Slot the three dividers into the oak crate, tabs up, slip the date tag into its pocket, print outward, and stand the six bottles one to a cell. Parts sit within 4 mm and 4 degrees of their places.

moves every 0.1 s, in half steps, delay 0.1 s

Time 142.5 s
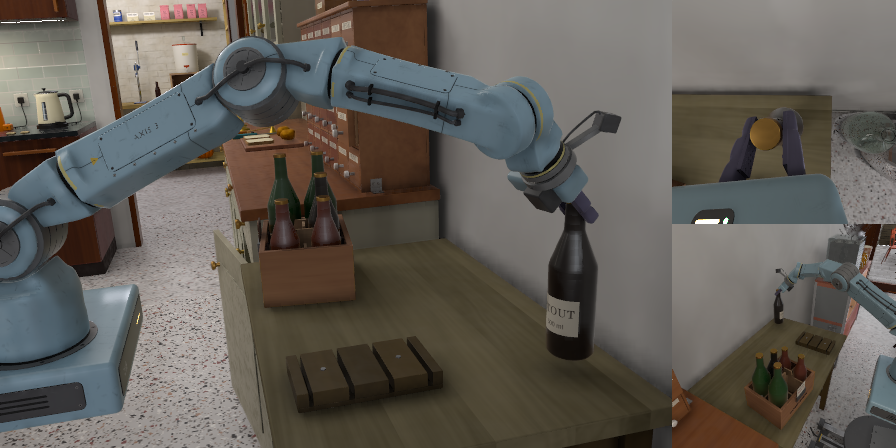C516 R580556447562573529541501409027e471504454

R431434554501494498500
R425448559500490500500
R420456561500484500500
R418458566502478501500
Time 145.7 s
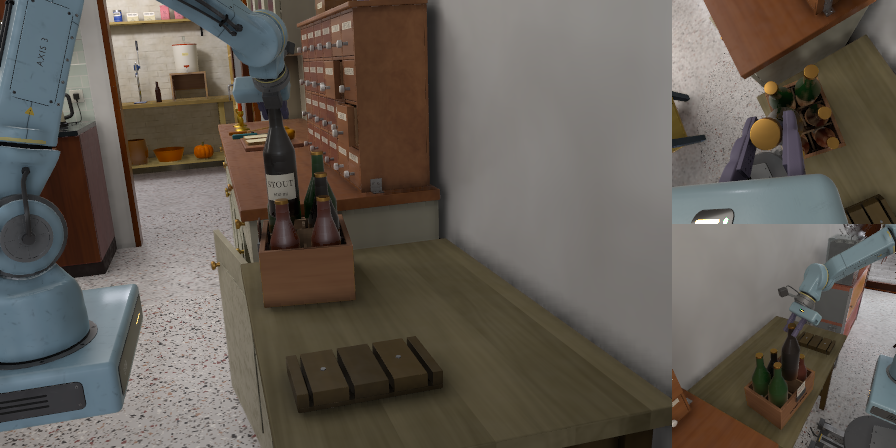C516 R471531552507572569599501490027e408458474

R498506499
hold
hold
hold
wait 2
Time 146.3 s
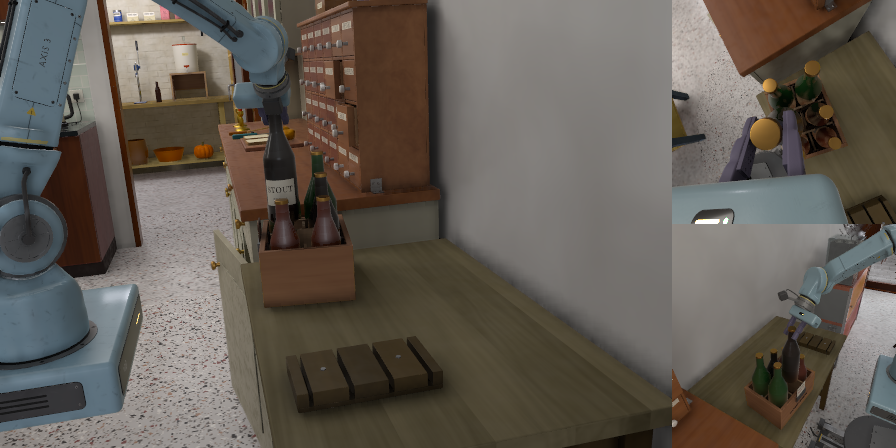C516 R471532552506572569599501490027e408458474

hold
R498504499
R498512499499500502500
R498518499
R500520497
R500522497
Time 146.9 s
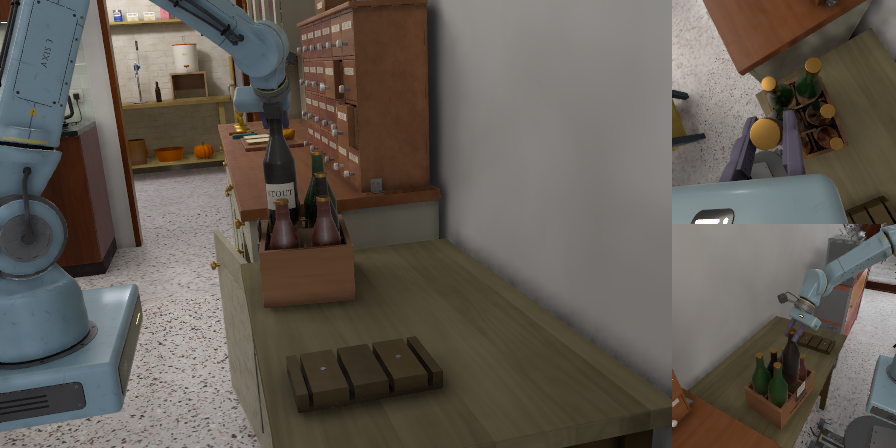C516 R470535552506573568599501490027e410459475

R500524497
R498526499
R498528499
R498534499
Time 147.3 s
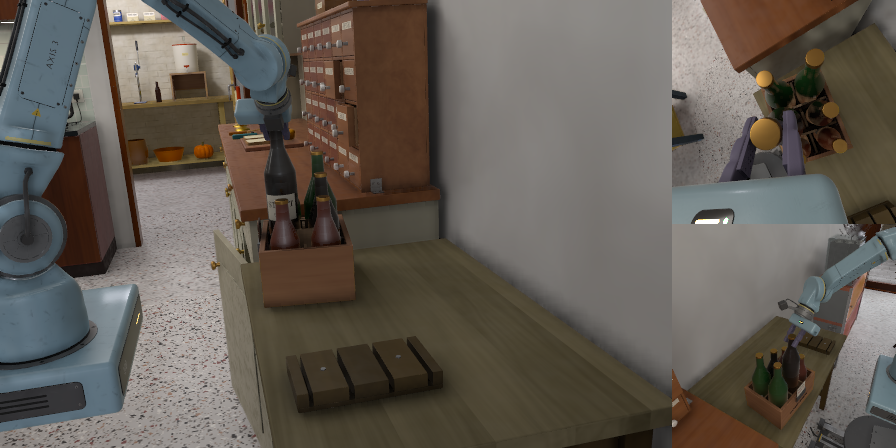C516 R470541552506573568599501490027e412460477

R500542500
R501552498
R500558497
R497554497
